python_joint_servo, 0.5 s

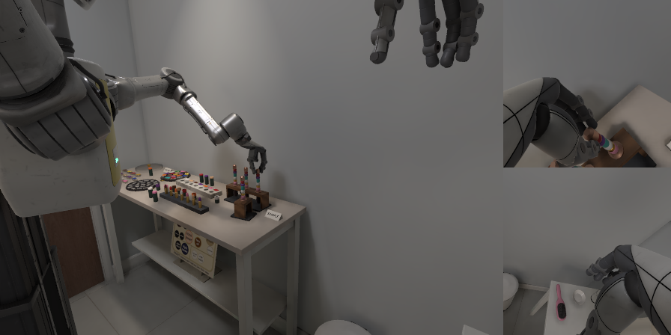R joints 26 125 -6 120 110 -59 34, 499 -453 1339, 0 0 -100, 100 0 0, 104, tips 9 -10 133, 25 112 135, 7 113 135, -11 113 131. L joints 84 70 -112 118 36 -55 108, 645 303 971, 0 -1 -100, -97 -26 1, 16, tips 16 -35 134, 26 -66 135, 7 -67 135, -11 -45 63. Torso joints 785. Base. Camera 169 -697 1298, 39 88 -27, 91 -42 -2
right.servo_j([0.450, 2.184, -0.099, 2.098, 1.928, -1.033, 0.593])
right.gripper.move(0.104)
right.move_thumb(0.009, -0.010, 0.133)
right.move_index(0.025, 0.112, 0.135)
right.move_middle(0.007, 0.113, 0.135)
right.move_ring(-0.011, 0.113, 0.131)
left.servo_j([1.472, 1.229, -1.948, 2.062, 0.625, -0.965, 1.883])
left.gripper.move(0.016)
left.move_thumb(0.016, -0.035, 0.134)
left.move_index(0.026, -0.066, 0.135)
left.move_middle(0.007, -0.067, 0.135)
left.move_ring(-0.011, -0.045, 0.063)
torso.move(0.785)
base.move(0.000, 0.000, 0.000)

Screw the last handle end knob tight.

right.servo_j([0.457, 2.185, -0.110, 2.103, 1.926, -1.028, 0.594])
left.servo_j([1.497, 0.959, -1.804, 1.882, 1.196, -1.597, 2.647])
left.gripper.move(0.022)
left.move_thumb(0.016, -0.032, 0.134)
left.move_index(0.026, -0.070, 0.135)
left.move_middle(0.006, -0.070, 0.135)
left.move_ring(-0.011, -0.044, 0.071)
torso.move(0.786)
